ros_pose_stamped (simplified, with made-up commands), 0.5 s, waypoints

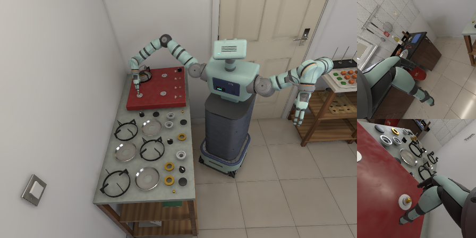R 305 -639 118, 1 0 -100, 88 48 1, 60, tips 13 -10 103, 13 87 104, 5 36 63. L 396 422 388, 0 1 -100, -97 -25 -1, 81, tips 13 10 103, 18 -89 104, 3 -90 105. Base. Camera 1189 356 1118, -55 -41 -73, -51 86 -9
right_pose: {position: {x: 0.3046, y: -0.6389, z: 0.1182}, orientation: {x: 0.510, y: 0.860, z: 0.003, w: 0.002}}
right_gripper: {position: 0.0597}
right_thumb: {thumb_x: 0.0125, thumb_y: -0.0105, thumb_z: 0.1032}
right_index: {index_x: 0.0130, index_y: 0.0871, index_z: 0.1045}
right_middle: {middle_x: 0.0049, middle_y: 0.0364, middle_z: 0.0629}
left_pose: {position: {x: 0.3956, y: 0.4224, z: 0.3878}, orientation: {x: -0.792, y: 0.610, z: 0.000, w: 0.004}}
left_gripper: {position: 0.0806}
left_thumb: {thumb_x: 0.0127, thumb_y: 0.0103, thumb_z: 0.1033}
left_index: {index_x: 0.0178, index_y: -0.0890, index_z: 0.1043}
left_middle: {middle_x: 0.0035, middle_y: -0.0895, middle_z: 0.1052}
base: {forward: 0.0000, left: 0.0000, turn_left: 0.000}

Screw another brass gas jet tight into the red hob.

right_pose: {position: {x: 0.3077, y: -0.6357, z: 0.1191}, orientation: {x: 0.510, y: 0.860, z: 0.000, w: 0.001}}
right_gripper: {position: 0.0602}
right_thumb: {thumb_x: 0.0126, thumb_y: -0.0106, thumb_z: 0.1031}
right_index: {index_x: 0.0129, index_y: 0.0889, index_z: 0.1043}
right_middle: {middle_x: 0.0049, middle_y: 0.0364, middle_z: 0.0628}
left_pose: {position: {x: 0.3996, y: 0.4266, z: 0.3846}, orientation: {x: -0.792, y: 0.610, z: 0.000, w: 0.001}}
base: {forward: 0.0839, left: 0.0804, turn_left: -0.171}
